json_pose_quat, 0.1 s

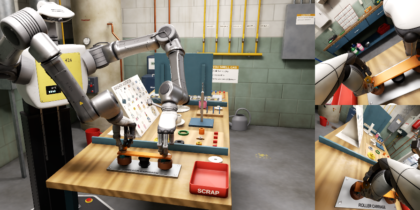R 523 56 875, 0 0 -100, -24 97 0, 22, tips 15 29 135, 25 66 135, 7 69 135, -11 45 62. L 665 143 875, 0 1 -100, -63 78 0, 23, tips 15 -29 134, 25 -69 135, 6 -69 135, -11 -44 62. Base. Camera 1366 -557 1324, -70 67 -26, 69 72 -1
{"right": {"position": [0.523, 0.056, 0.875], "rotation": [0.000, 0.120, -0.993, 0.000], "gripper": 0.022, "thumb": [0.015, 0.029, 0.135], "index": [0.025, 0.066, 0.135], "middle": [0.007, 0.069, 0.135], "ring": [-0.011, 0.045, 0.062]}, "left": {"position": [0.665, 0.143, 0.875], "rotation": [0.001, -0.335, 0.942, 0.002], "gripper": 0.023, "thumb": [0.015, -0.029, 0.134], "index": [0.025, -0.069, 0.135], "middle": [0.006, -0.069, 0.135], "ring": [-0.011, -0.044, 0.062]}, "base": [0.000, 0.000, 0.000]}

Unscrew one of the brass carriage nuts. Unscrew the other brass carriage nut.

{"right": {"position": [0.523, 0.057, 0.874], "rotation": [0.001, -0.115, -0.993, 0.001], "thumb": [0.015, 0.029, 0.134], "index": [0.024, 0.066, 0.135], "middle": [0.007, 0.070, 0.135]}, "left": {"position": [0.666, 0.147, 0.875], "rotation": [0.001, -0.106, 0.994, 0.001], "thumb": [0.015, -0.029, 0.133], "index": [0.025, -0.071, 0.135], "middle": [0.006, -0.069, 0.134]}}
